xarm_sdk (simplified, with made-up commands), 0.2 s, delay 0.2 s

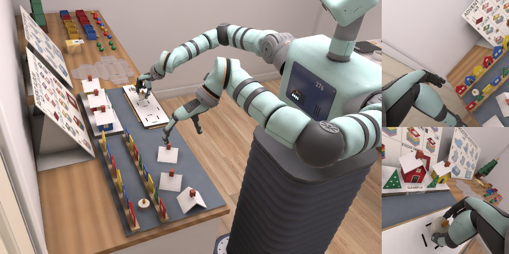R 432 -552 73, 15 9 -99, 49 -87 0, 19, tips 13 17 104, 13 60 105, 5 38 53. L 497 -4 284, 0 0 -100, -100 0 0, 81, tips 13 10 103, 18 -89 104, 3 -90 105. Base. Camera 813 633 849, -37 -70 -60, -91 41 8
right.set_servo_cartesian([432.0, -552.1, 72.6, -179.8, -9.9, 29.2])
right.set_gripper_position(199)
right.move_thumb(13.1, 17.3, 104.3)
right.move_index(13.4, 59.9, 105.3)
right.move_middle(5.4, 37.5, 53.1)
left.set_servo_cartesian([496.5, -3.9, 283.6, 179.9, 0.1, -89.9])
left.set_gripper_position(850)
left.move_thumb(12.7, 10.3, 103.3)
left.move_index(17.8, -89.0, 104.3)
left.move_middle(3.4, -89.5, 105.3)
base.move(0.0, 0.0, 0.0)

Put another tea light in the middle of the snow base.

right.set_servo_cartesian([427.5, -558.0, 37.9, -179.7, -9.8, 29.7])
right.set_gripper_position(36)
right.move_thumb(14.9, 28.3, 102.3)
right.move_index(13.7, 49.0, 102.4)
right.move_middle(5.4, 37.5, 52.3)
left.set_servo_cartesian([497.3, -3.8, 283.2, 179.8, 0.1, -89.9])
base.move(0.1, 0.0, 0.0)
